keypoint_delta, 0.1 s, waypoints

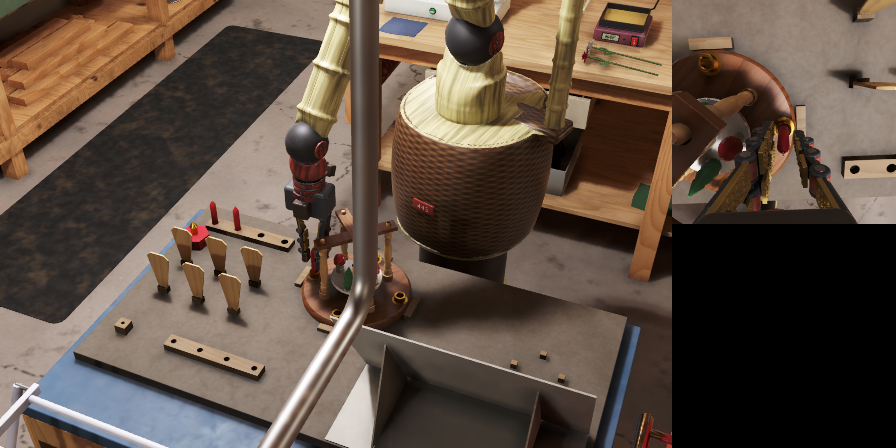R -76 1147 1353, 0 100 0, -91 0 41, 23. Base. Camera 1245, -2 62 79, 100 3 0

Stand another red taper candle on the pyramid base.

R500498500504500499496500501 B500500500
